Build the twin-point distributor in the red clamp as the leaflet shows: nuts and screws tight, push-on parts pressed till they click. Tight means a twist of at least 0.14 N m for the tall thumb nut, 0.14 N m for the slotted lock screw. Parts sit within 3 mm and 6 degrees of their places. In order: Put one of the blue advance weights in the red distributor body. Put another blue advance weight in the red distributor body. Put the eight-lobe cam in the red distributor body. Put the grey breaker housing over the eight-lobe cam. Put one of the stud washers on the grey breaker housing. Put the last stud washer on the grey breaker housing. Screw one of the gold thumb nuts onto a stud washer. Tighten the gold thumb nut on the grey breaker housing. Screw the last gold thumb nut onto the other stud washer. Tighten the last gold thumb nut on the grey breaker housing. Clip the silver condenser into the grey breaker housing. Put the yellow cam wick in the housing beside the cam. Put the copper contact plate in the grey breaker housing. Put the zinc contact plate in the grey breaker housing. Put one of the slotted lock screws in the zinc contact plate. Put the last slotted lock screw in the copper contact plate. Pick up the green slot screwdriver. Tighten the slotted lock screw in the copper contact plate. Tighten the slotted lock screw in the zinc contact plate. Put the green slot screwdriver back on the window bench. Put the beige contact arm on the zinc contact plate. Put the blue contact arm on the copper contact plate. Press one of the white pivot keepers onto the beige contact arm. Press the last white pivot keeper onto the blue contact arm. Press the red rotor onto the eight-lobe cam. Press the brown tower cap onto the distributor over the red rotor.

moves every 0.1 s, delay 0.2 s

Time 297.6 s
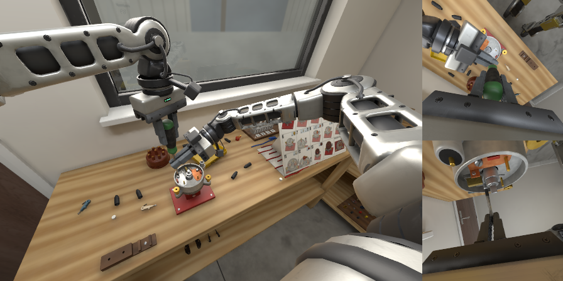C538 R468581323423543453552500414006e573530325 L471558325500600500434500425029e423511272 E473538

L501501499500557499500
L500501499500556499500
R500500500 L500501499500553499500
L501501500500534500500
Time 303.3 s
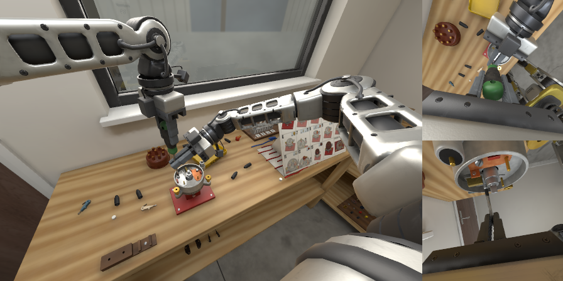C538 R468582323423543453552500414006e573530325 L471558325500600500566500425033e424506271 E473538

L501502500500556500500
L501502500500556500500
L501502500500557499500
L501503500500557499500
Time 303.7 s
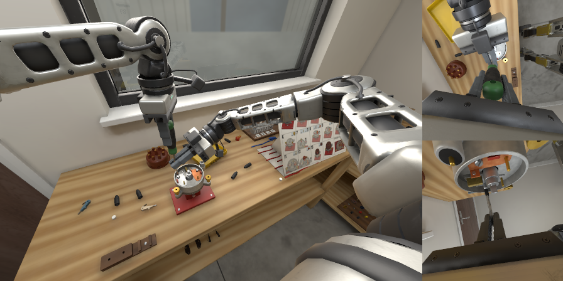C538 R468582323423543453552500414006e573530325 L471558325499600500491500400033e423510272 E473538

L501503500500556499500
L501503500500556499500e499504501
L501503499500556499500
L501503499500557500500
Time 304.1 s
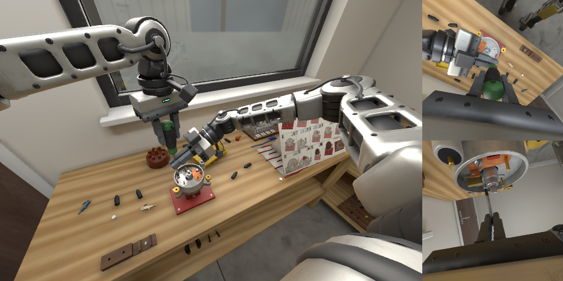C538 R468582323423543453552500414006e573530325 L471558325500600500421500438033e423512272 E473538

L501503499500557500500
L501503500499556500500
L500503500499552500500
L500503499499534500500
